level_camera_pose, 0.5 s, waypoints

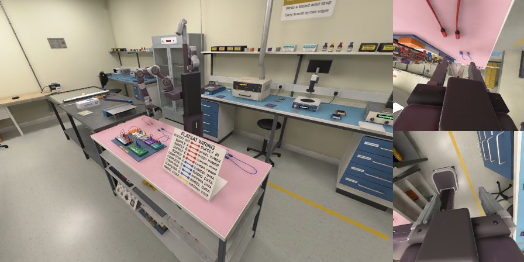R -109 462 2326, 0 100 0, 81 0 58, 94. L -514 675 1663, 30 60 -74, 92 3 40, 52. Base. Camera 773, -2 47 88, 100 3 0
R473616832500600500581500558094 L372669666530560426592503540052 B500500500

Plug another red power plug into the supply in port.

R473616831 L369676662540557428588499547051 B500500499
